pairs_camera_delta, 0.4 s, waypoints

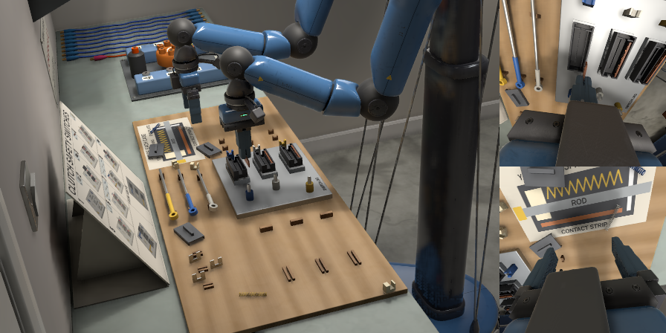R -157 -152 1871, 8 86 50, -26 -47 84, 94. L -12 -35 1618, 7 86 50, 96 -20 20, 1. Base. Camera 890, -8 -86 -50

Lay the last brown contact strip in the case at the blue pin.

R: position x=+0 y=+0 z=-1 | L: position x=-11 y=-3 z=+40 rotation rx=+0.3 ry=+0.1 rz=+0.0 grip=-1 | base forward=+0 left=-1 turn_left=+0.0
